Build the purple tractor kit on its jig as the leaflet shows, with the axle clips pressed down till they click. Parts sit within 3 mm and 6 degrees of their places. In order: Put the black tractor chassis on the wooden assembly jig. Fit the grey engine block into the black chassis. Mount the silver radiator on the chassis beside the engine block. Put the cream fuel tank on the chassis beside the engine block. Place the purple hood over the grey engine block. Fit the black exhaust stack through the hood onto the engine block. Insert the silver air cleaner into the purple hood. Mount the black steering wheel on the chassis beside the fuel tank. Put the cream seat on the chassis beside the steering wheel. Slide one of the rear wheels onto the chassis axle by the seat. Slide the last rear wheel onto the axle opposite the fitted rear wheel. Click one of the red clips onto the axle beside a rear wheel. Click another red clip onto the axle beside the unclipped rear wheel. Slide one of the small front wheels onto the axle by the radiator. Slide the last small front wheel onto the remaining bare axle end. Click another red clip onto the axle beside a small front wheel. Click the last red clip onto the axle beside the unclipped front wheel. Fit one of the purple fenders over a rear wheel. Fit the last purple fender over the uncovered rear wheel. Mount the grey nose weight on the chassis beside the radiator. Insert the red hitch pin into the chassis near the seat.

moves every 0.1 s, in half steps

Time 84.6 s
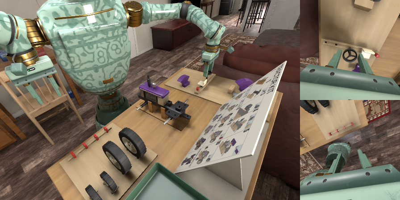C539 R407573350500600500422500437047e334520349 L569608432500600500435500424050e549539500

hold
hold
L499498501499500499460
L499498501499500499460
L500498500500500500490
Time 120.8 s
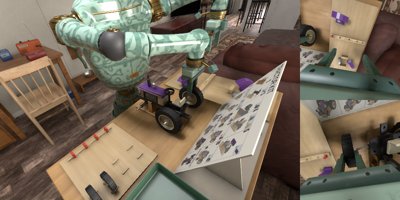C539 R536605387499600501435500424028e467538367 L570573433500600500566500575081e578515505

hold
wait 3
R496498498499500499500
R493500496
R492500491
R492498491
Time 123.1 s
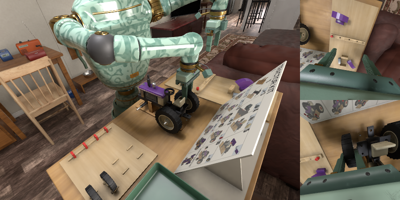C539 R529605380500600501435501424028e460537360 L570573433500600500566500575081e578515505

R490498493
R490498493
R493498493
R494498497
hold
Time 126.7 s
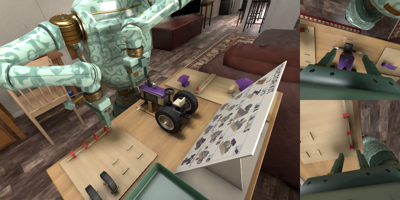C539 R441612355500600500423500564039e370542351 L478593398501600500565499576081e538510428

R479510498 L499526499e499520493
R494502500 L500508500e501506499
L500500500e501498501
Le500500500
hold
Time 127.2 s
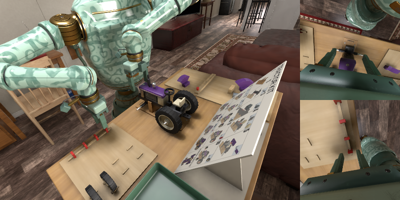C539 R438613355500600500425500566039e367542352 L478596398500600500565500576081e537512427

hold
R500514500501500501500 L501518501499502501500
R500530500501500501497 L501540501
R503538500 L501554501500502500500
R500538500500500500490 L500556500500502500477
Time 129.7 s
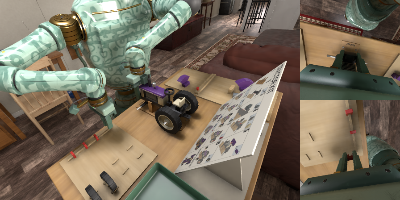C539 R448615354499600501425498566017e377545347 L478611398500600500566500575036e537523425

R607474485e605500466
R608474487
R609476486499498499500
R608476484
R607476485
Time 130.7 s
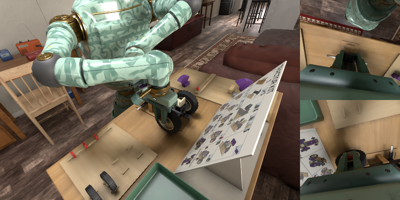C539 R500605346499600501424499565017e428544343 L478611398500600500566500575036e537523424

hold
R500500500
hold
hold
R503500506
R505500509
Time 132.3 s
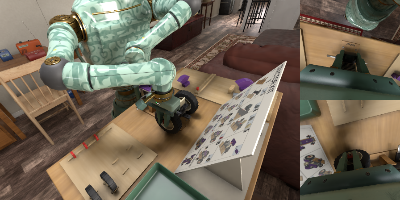C539 R501611348500600501424500565017e429547344 L478611398500600500566500575036e537523424

R500516500
R500520500
hold
hold
hold
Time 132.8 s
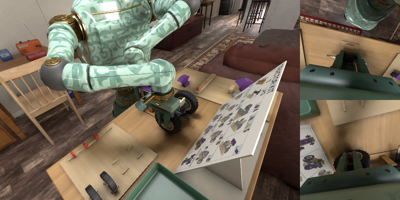C539 R501612348500600501424500565017e429548344 L478611398501600501566498575036e536523424

R500510500
R500504500
R500498500
R500494500
hold
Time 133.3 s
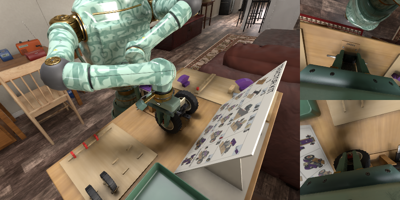C539 R501611348499600501424499565017e430547344 L478611398500600499566501575036e537523425

hold
hold
R500496500500500500512
hold
hold
hold
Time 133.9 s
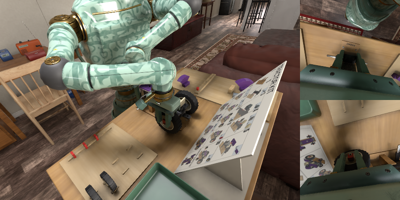C539 R501611348499600501424499565029e430547344 L478611398500600499566501575036e537523425

R499486501
R497464500
R476454495
R443460485
R416478477
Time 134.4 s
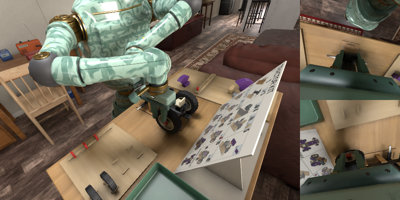C539 R495602346500600500424500565029e423542342 L478611398500600499566501575036e537523424

R401500472500502500500
R396514474
R393520479
R392520486501500501503
R391522495
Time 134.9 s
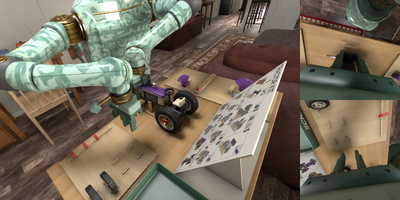C539 R471604340500600500425500566029e395542342 L478611398500600499566501575036e537523425

R392522502
R394524509500500503503
R398524516500500503506
R402524520
R416520521
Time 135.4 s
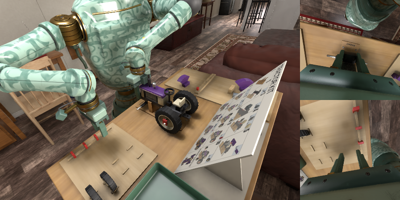C539 R439611343499600500425500566038e369541351 L478611398500600500566501575036e537523425

R437514518500500500500
R461510511
R483504505
R497500500501500501503
hold
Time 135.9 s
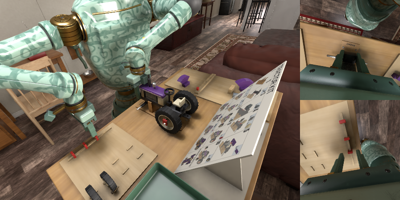C539 R429613346499600500425499566041e360540357 L478611398500600500566501575036e537523425

hold
hold
hold
R501516501499502499500
R501532501499502499495
R499538501
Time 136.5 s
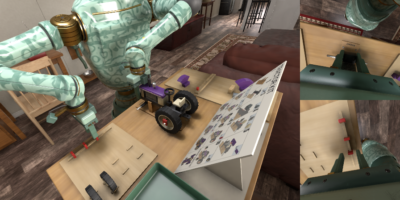C539 R430617346500600500425500566036e361541356 L478611398500600500566501575036e537523425

R499536501500500500490
R500528500
R500516500
hold
hold
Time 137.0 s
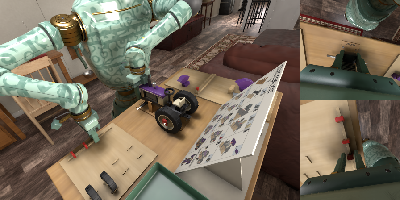C539 R430623346500600500425500567026e362543355 L478611398500600500566501575036e537523424

R500500500500500500474
hold
hold
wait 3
R501474501
R510450505500494500500
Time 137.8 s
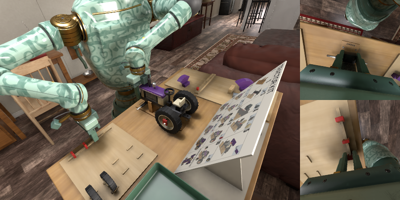C539 R430621346500600500425500566017e362542356 L478611398500600500566501575036e537523425

R536440515500472500500
R564442525500450500500e549492468
R582444530500438500500
R587448531500434500500
R586450534500432500500
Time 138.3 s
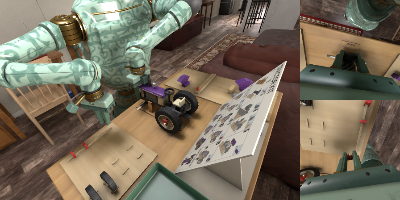C539 R447606352500600500404500527017e375540348 L478611398500600500566500575036e537523424

R588450536500432500500
R589450534500432500500
R588452533500434500500
R587452531500434500500
R585454533500432500500
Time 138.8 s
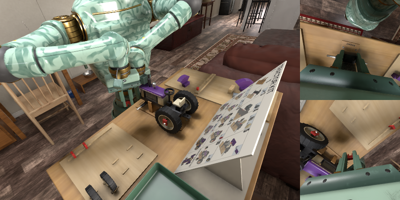C539 R471592361500600500407500464017e402534340 L478611398500600500566500575036e537523424

R585460533500432500500
R584464531500432497500
R581470531500432497500
R578476531500432500500
R577482530500434500500
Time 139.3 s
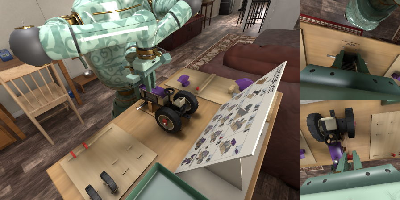C539 R494584369499600500448500414017e427526343 L478611398500600500566500575036e537523424

R575486531501434499500
R574494530500432497500
R571498527500432497500
R568502527501432499500
R567506528500432500500
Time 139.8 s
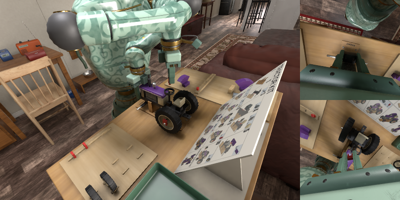C539 R514582377500600501510501401017e446522351 L478611398500600500566500575036e537523424

R567510528499432499500
R568516527500432497500
R563532524501434499500
R557550520500440497500
R538572514499456499500
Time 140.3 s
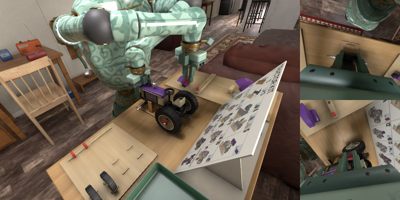C539 R532589384499600501566501425017e463524363 L478611398500600500566500575036e537523424

R517582506499472499500
R503574500
R494556497
R494530497
R497508500500500500500
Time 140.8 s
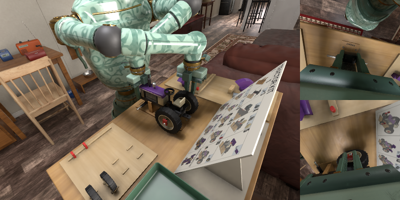C539 R533606385500600501575501434017e465534365 L478611398500600500566500575036e537523424

hold
hold
R496500496
R492500491
R492502491
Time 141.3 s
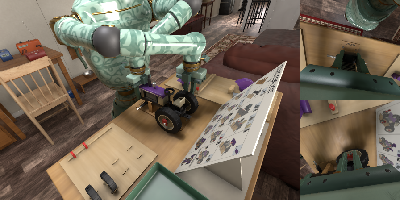C539 R532606384500600501575501434017e465534364 L478611398500600500566500575036e537523424

R495506494500498500500
R499512499
R500514500500500500500
R500514500
R500514500
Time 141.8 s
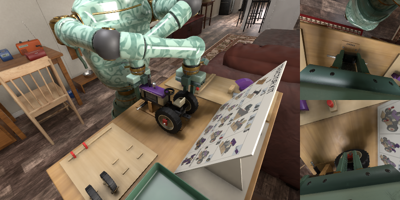C539 R532609383500600501576501435017e464536364 L478611398500600500566500575036e537523424

R500512500
R499510501
R499510501
R499512501
R500516500
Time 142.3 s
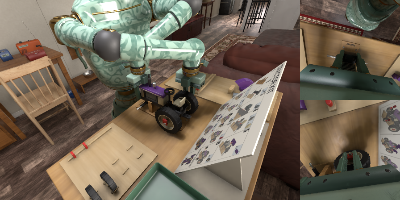C539 R532611383500600500576500435017e464537364 L478611398499600499566501575036e537523425

R500520500
hold
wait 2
R500510500
R500504500
R500498500 L501500501
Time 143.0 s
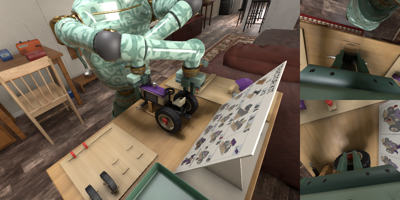C539 R532611383499600500576501435017e465537364 L478611398499600498566502575036e537523425

R500494500
hold
hold
hold
R499496501500500500512 L500498500499500501534
hold
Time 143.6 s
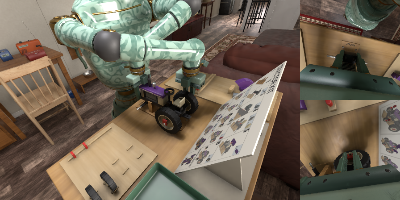C539 R532611383500600501576501435028e464537364 L479611398500600500566500575041e537523424

hold
L499500501
R500486500
R500462500
R499436501
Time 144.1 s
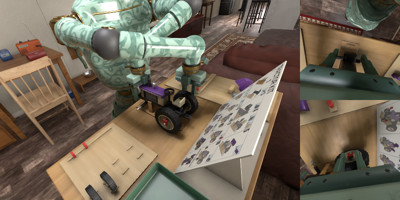C539 R532607383500600501576501435029e464534364 L479611398500600499566501575070e537523425

R497412500
R490400493499500501503
R479398481
R464412465497500503504
R447436446496500504500
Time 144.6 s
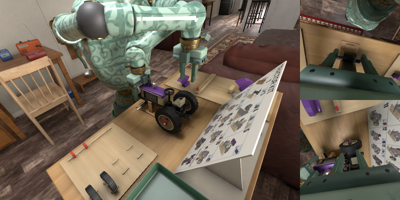C539 R529584380500600500576500435036e458518360 L479611398500600499566501575070e537523425

R433466431494500505506 L500486500
R428496422494500508500 L500464500
R425516419494500508505 L500438500
R424528421493500507500 L503412500500504500500
R425534422493500507506 L511410498500518500500
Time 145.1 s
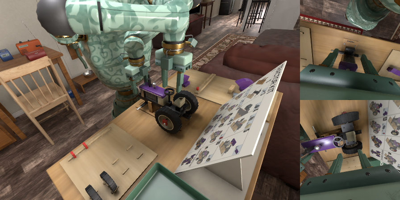C539 R511580360495600494576500435047e441514350 L479601398500600499566501575070e538514427

R428534422493500507500 L527426497501542499500
R431534422493502507506e443520474 L538452494501560499500
R429534424493502507500e444516478 L543474493500566500500
R428536422496500507505e445512482 L543490493501566499500
R429534424494500505500e448512485 L544500495501566499500
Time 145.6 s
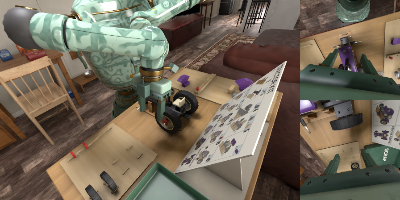C539 R489591337488599488575501434064e425517344 L489587396500600499595501531070e548513434

R429532424493500507506e451512488 L543504493500566500500
R429532424493500507500e452518490 L544504495500566500500
R429534424493500507505e452516493 L544504495501566499500
R428534422491500505500 L541504492501566499500
R429532424493500504505 L539506491500566500500e523542516
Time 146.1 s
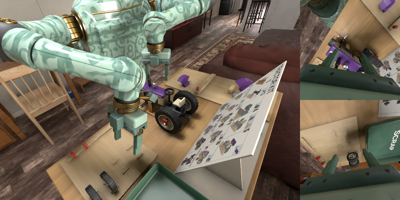C539 R469600315483597481576501434075e411522341 L501588394499600500595501469070e557523439

R433530428494502505500 L539504491500566500500e521540516
R443526438494502505503 L541504489499566499497e516536515
R456520453496500504500 L540504487499568499500
R473512471496500501500 L536504486500566500500
R488504490 L535504484500566500500
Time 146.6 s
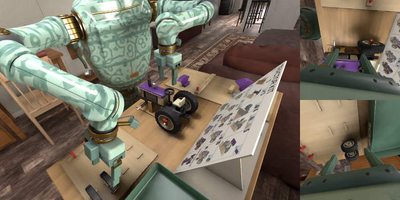C539 R455607301479595478575501434083e405526341 L511589390499600500558501419067e561533443

R497500500499500501500 L535504484499566499495
L532504484499566499500
L530504480499566499497
L529504478499566499500
L529504478499566499495e496534498
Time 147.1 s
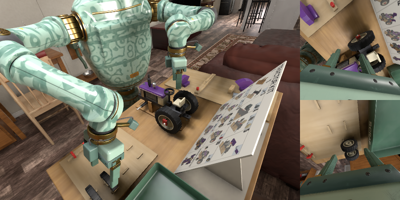C539 R455607300479595477575501434083e405526341 L520590385500600500499500400059e562541444

L528502477500566500500e492534497
L526502475500566500496
L524502475499564499500
L519504479499554499500
L515502484499540499500
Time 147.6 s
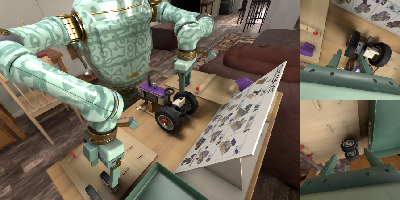C539 R455607300479595477575501434083e405526341 L527591379500600500443500418050e559548442

L510500490499526499500
hold
L500498500499502501497
L499500501500500500497
hold
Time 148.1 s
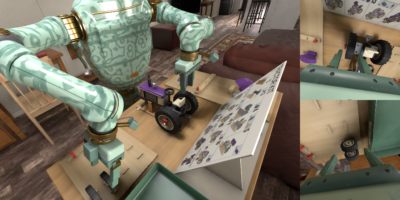C539 R455607300479595477575501434083e405526341 L528591377500600500434500425047e558549442

hold
L500498500
hold
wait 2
R500518500 L499516501499498501500
R500540500 L497534503
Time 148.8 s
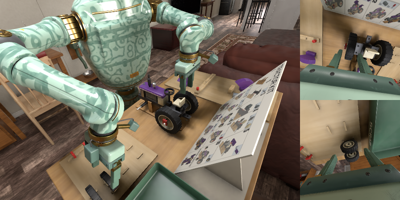C539 R455608300479595477575501434083e406527341 L528593377500600499434500425047e558550442

R500552500 L499544501
R499552501501498499488 L500542500500500500489
R499542501 L499532501
R499526501 L499520501
R500510500 L499508501
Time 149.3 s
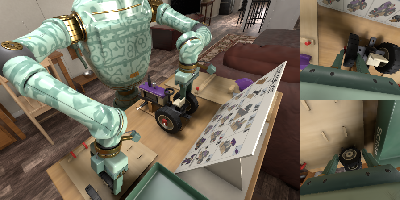C539 R455621301479595478575501434071e408533340 L528603377500600500434500425036e557557443

hold
hold
R499498501500500500460 L499500501500500500464
R499498501500500500460
R500498500500500500460
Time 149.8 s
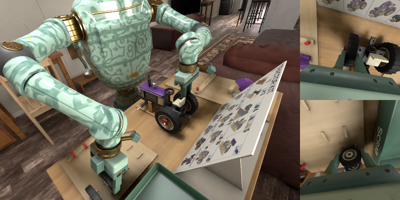C539 R455621300479595478576501434063e408534340 L528603377500600500434500425028e557557443

R501498501500500500490
R501498501500500500490
R499498501500500500490
hold
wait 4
R500476503
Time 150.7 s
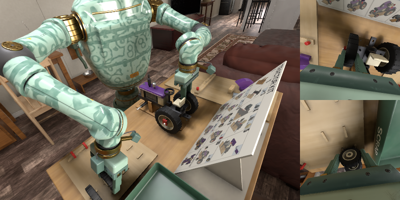C539 R455621300479595478575501434063e408534340 L528603377500600500434500425028e557557443

R501450507
R505430526
R507420546
R512428568
R514442585
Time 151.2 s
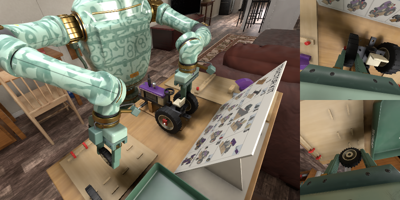C539 R457602312480595477576500435063e403523341 L528603377500600499434500425028e557557443

R516452594
R519454597
R519456597
R518456598
R518456598
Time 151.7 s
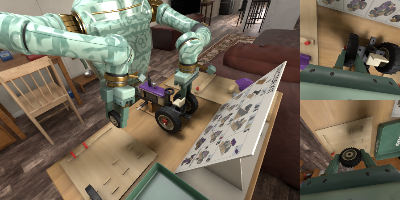C539 R463589338480595477576500435063e404514343 L528603377500600500434500425028e557557443

R518456598
R519456597
R520456598
R522458600
R526460599
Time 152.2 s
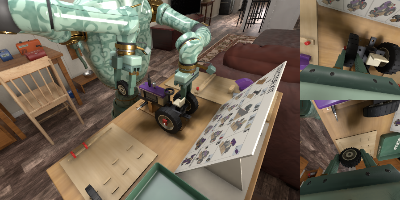C539 R469578364480595477576500435063e415507345 L528603377500600499434500425028e557557443

R530464597
R536470598
R543478596
R549484594
R558492588
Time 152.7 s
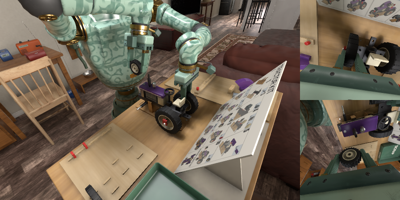C539 R479571387480595478576501434063e436503352 L528603377500600500434500425028e557557443

R562502582
R564524574
R560544567
R549564553
R538580541500500497500
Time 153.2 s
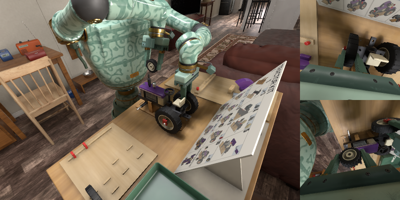C539 R495582406479595478575501434063e459509364 L528603377500600499434499425028e557557443

R527588529
R519590521
R512590513e524570508
R507590510
R503590506
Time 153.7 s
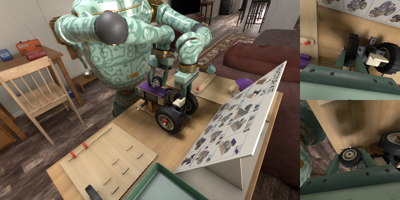C539 R499606410480595478575501434063e468526368 L528603377500600500434500425028e557557443

R501584504
R501568501
R501550501
R499526501
hold
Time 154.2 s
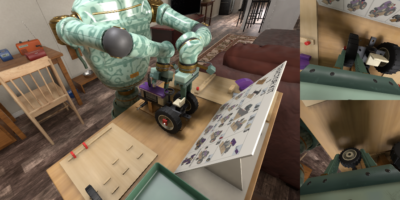C539 R499620411480596478575501434063e470537370 L528603377500600500434500425028e557557443

R500498500
hold
hold
R497500497
R496500493
R495500491
